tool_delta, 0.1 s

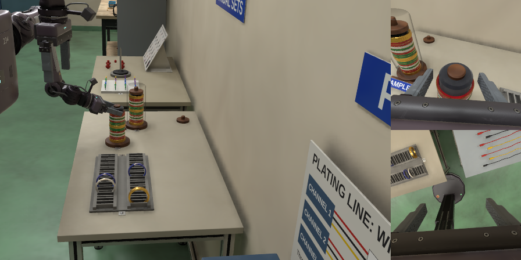R -324 310 1074, 0 100 0, -6 0 -100, 110. L -312 704 1862, 84 40 36, 40 1 -92, 83. Base. Camera 858, 2 39 92, 100 -5 0

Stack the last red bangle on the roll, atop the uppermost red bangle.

R500500500500500500500 L500500500500500500503 B500500500
